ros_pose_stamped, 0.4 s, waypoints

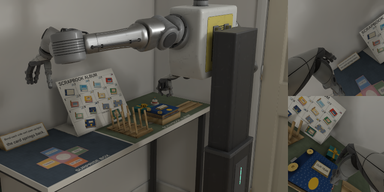R 460 -344 125, 1 0 -100, 100 1 1, 11, tips 17 32 122, 18 70 123, 7 47 75, -11 43 68. L 573 420 339, 0 0 -100, -100 0 0, 104, tips 9 10 133, 25 -112 135, 6 -113 135, -11 -113 131. Base. Camera -759 1417 766, 59 -76 -29, -79 -62 0
right_pose: {position: {x: 0.4598, y: -0.3439, z: 0.1253}, orientation: {x: 0.705, y: 0.710, z: 0.003, w: 0.002}}
right_gripper: {position: 0.0108}
right_thumb: {thumb_x: 0.0166, thumb_y: 0.0318, thumb_z: 0.1216}
right_index: {index_x: 0.0180, index_y: 0.0703, index_z: 0.1228}
right_middle: {middle_x: 0.0072, middle_y: 0.0473, middle_z: 0.0751}
right_ring: {ring_x: -0.0106, ring_y: 0.0433, ring_z: 0.0678}
left_pose: {position: {x: 0.5734, y: 0.4199, z: 0.3395}, orientation: {x: -0.706, y: 0.708, z: 0.000, w: 0.002}}
left_gripper: {position: 0.1037}
left_thumb: {thumb_x: 0.0088, thumb_y: 0.0099, thumb_z: 0.1331}
left_index: {index_x: 0.0249, index_y: -0.1125, index_z: 0.1348}
left_middle: {middle_x: 0.0065, middle_y: -0.1126, middle_z: 0.1353}
left_ring: {ring_x: -0.0114, ring_y: -0.1131, ring_z: 0.1313}
base: {forward: 0.0000, left: 0.0000, turn_left: 0.000}

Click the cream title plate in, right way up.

right_pose: {position: {x: 0.4611, y: -0.3694, z: 0.1577}, orientation: {x: 0.705, y: 0.710, z: 0.002, w: 0.001}}
right_gripper: {position: 0.0272}
right_thumb: {thumb_x: 0.0148, thumb_y: 0.0202, thumb_z: 0.1221}
right_index: {index_x: 0.0170, index_y: 0.0813, index_z: 0.1235}
right_middle: {middle_x: 0.0062, middle_y: 0.0472, middle_z: 0.0804}
right_ring: {ring_x: -0.0106, ring_y: 0.0433, ring_z: 0.0708}
left_pose: {position: {x: 0.5739, y: 0.4191, z: 0.3388}, orientation: {x: -0.706, y: 0.708, z: 0.000, w: 0.002}}
base: {forward: -0.0002, left: 0.0000, turn_left: 0.000}
